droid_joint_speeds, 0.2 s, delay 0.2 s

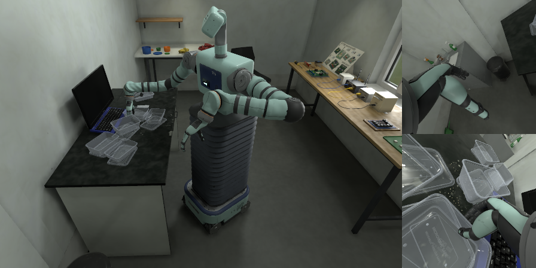R joints 10 42 20 72 91 -100 -37, 384 -532 31, -15 -14 -98, 72 66 -20, 23, tips 12 22 104, 17 57 105, 4 57 105. L joints 38 91 -26 134 89 -84 83, 420 300 303, 0 0 -100, -100 0 0, 81, tips 13 10 103, 18 -89 104, 3 -90 105. Torso joints 280. Base. Camera 842 925 881, -49 -66 -57, -80 60 0

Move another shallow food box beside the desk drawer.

[0.00, 0.00, 0.00, 0.00, 0.00, 0.00, 0.00, 0.86, -0.002, 0.009, 0.000, 0.000, -0.012, 0.000, 0.000, -0.016, 0.002, 0.00, 0.00, 0.00, 0.00, 0.00, 0.00, 0.00, 0.00, 0.000, 0.000, 0.000, 0.000, 0.000, 0.000, 0.000, 0.000, 0.000, 0.000, 0.000, 0.000, 0.00]
